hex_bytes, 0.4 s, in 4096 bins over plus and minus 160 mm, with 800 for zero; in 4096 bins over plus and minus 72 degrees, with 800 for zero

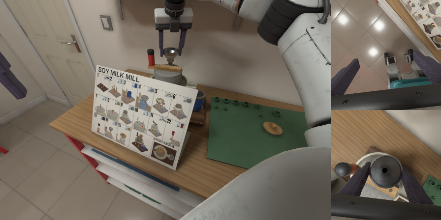R 24 212 605, -3 93 36, 99 -1 11, 71. L -300 120 143, 0 100 0, 87 0 50, 128. Base. Head -30 43. Camera 493, 0 68 73, 100 0 0

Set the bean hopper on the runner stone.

7B68078208088B47F7867800800800800800800000800800800800800
